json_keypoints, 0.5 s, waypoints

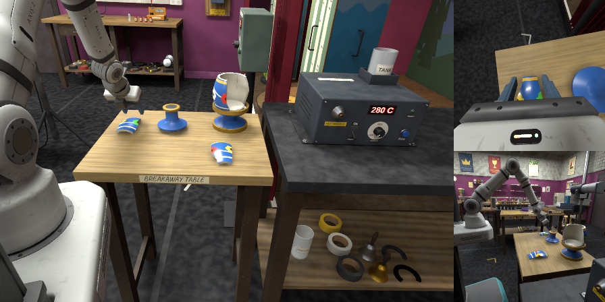R 654 -179 46, 52 -22 -83, -37 -93 1, 52. Camera -360 -228 465, 82 -26 -52, -28 -96 4
{"arm": {"points": [591.6, -152.9, 144.7, 667.2, -145.8, 45.1, 640.6, -212.5, 46.0]}}

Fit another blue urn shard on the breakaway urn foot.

{"arm": {"points": [598.4, -157.4, 118.9, 674.1, -150.2, 19.4, 647.5, -217.0, 20.3]}}
